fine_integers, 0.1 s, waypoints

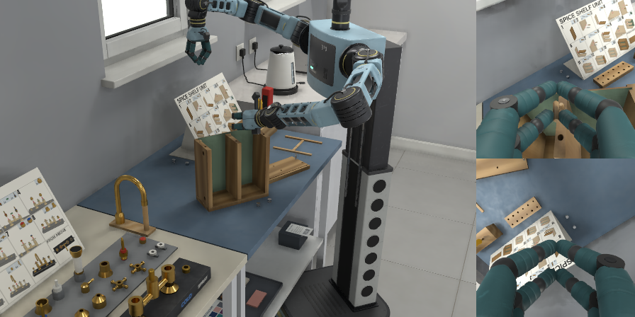R 475 -328 1270, 0 0 -100, 99 17 0, 0, tips 19 -6 130, 19 8 130, -19 7 131, -19 -7 131. L 428 -5 1128, 34 -86 -39, -93 -25 -26, 0, tips 19 8 130, 19 -6 131, -19 -9 131, -19 11 131. Base. Camera 1009 1744 1869, -29 -86 -43, -95 32 0
47481,-32816,126961,20287,23976,-5,0,1859,-551,13013,1857,774,13021,-1857,657,13064,-1857,-666,13069,42810,-544,112804,16792,-15384,13629,0,1858,754,13034,1857,-570,13060,-1857,-917,13136,-1857,1091,13131,0,0,0

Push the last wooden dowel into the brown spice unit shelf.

47512,-32941,126925,20287,23964,-51,0,1859,-339,12929,1857,438,12854,-1857,344,12851,-1857,-348,12857,42790,-717,113224,20725,-15748,11700,0,1858,633,13021,1857,-173,12864,-1857,-248,12860,-1857,474,12918,12,-16,3
